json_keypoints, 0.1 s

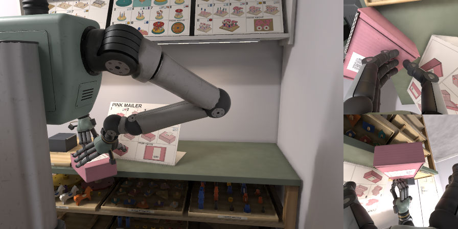R 344 0 108, 48 52 -71, -74 67 0, 126, tips 0 -100 127, 23 101 130, 0 101 130, -23 101 130. L 508 129 88, 2 -25 -97, 100 -9 5, 7, tips 0 13 145, 23 -13 146, 0 -12 146, -23 -12 146. Base. Camera -631 -543 508, 95 23 -21, 24 -97 -2
{"right": {"points": [287.1, -63.2, 193.1, 398.4, -49.6, 108.4, 290.3, 48.7, 108.3], "thumb": [0.0, -100.2, 127.3], "index": [23.0, 100.9, 129.9], "middle": [0.0, 100.8, 130.0], "ring": [-23.0, 101.2, 129.9]}, "left": {"points": [505.7, 158.5, 204.4, 522.0, 127.7, 88.8, 494.8, 130.0, 87.6], "thumb": [0.0, 13.3, 144.7], "index": [23.0, -12.6, 146.5], "middle": [0.0, -11.8, 146.2], "ring": [-23.0, -12.2, 146.4]}, "base": [0.0, 0.0, 0.000]}

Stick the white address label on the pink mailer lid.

{"right": {"points": [292.5, -57.7, 178.3, 403.7, -44.2, 93.6, 295.7, 54.2, 93.4], "thumb": [0.0, -90.5, 135.0], "index": [23.0, 89.8, 136.5], "middle": [0.0, 89.1, 136.6], "ring": [-23.0, 91.0, 136.0]}, "left": {"points": [502.8, 159.8, 197.9, 519.0, 128.1, 82.5, 491.3, 130.4, 81.3], "thumb": [0.0, 13.6, 144.9], "index": [23.0, -28.9, 151.1], "middle": [0.0, -11.4, 145.6], "ring": [-23.0, -12.4, 146.3]}, "base": [0.1, -0.1, 0.000]}
